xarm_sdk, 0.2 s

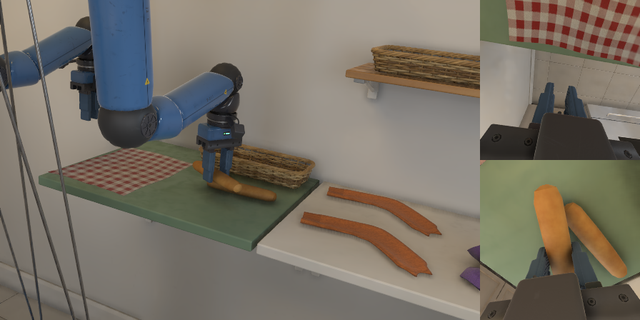R 433 -223 834, 0 1 -100, 90 -43 0, 36. L 478 209 888, 0 0 -100, -100 -1 0, 20. Base. Camera -545 -754 1234, 86 41 -31, 46 -88 10
right.set_servo_cartesian([432.8, -223.2, 833.8, -179.8, -0.4, 64.3])
right.set_gripper_position(321)
left.set_servo_cartesian([477.6, 209.1, 887.7, -179.9, 0.0, -89.2])
left.set_gripper_position(180)
base.move(0.0, 0.0, 0.0)

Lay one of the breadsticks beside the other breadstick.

right.set_servo_cartesian([432.3, -243.4, 832.5, -180.4, -0.2, 77.8])
right.set_gripper_position(307)
base.move(0.1, -0.1, 0.0)
